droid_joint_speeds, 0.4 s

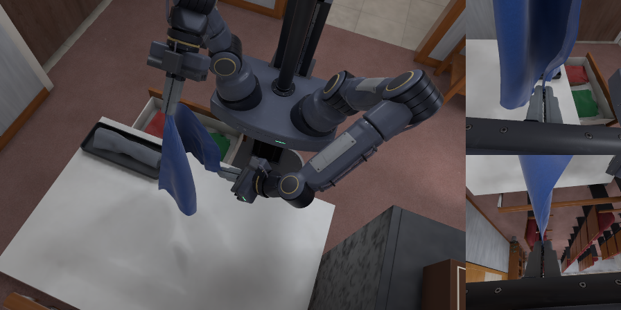R joints 69 7 110 87 -48 73 -142, 467 -173 1379, 69 0 -72, 1 100 1, 2. L joints -1 36 17 96 37 54 -105, 450 -53 1127, -14 -84 -53, -99 16 1, 2. Torso joints 589. Base. Camera 808 71 1940, -45 -13 -88, -36 93 5

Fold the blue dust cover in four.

[0.07, -0.29, -0.20, -0.14, 0.26, 0.26, 0.26, 1.00, -0.22, -0.26, -0.15, -0.02, -0.30, 0.11, 0.43, 1.00, 0.000, 0.000, 0.000, 0.000]
